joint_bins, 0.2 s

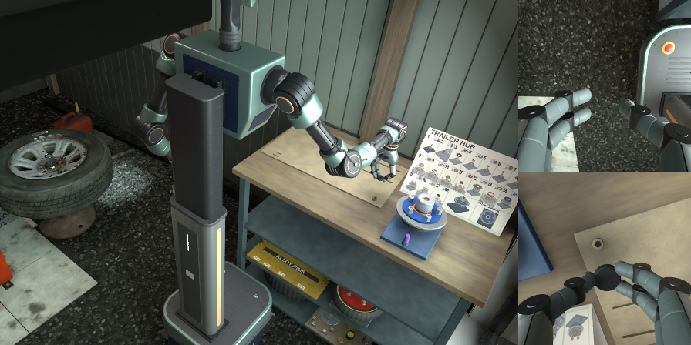R joints 21 27 75 25 -97 -85, 514 -436 960, 0 0 -100, 21 98 0, 19, tips 0 -17 144, 12 19 146, -12 19 146. L joints -32 8 72 0 -41 89, 105 330 659, -2 12 -99, -8 -99 -12, 30, tips 0 24 145, 12 -23 147, -12 -23 147. Torso joints 886. Base. Camera -916 -825 2028, 64 45 -62, 61 -79 6

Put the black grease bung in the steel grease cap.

122 153 133 153 127 133 8 128 128 128 128 128 128 128 128 128 128 128 128 128 128 128 60 128 128 128 128 128 128 128 128 128 128 128 128 128
